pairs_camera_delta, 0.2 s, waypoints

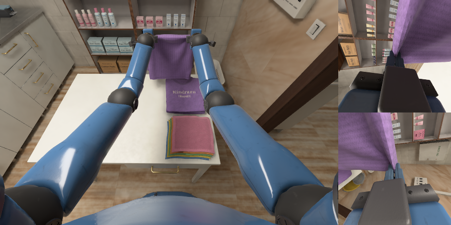R 138 -439 825, 0 -56 83, 0 -83 -56, 8. L -105 -439 825, 0 -56 83, 0 83 56, 6. Base. Head 0 55. Camera 1621, 0 -57 -82

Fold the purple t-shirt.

R: position x=-1 y=+0 z=-3 rotation rx=+0.2 ry=+0.0 rz=+0.1 grip=-4 | L: position x=-1 y=+1 z=-2 rotation rx=+0.2 ry=+0.0 rz=+0.0 grip=-1 | base forward=-26 left=+36 turn_left=+0.1
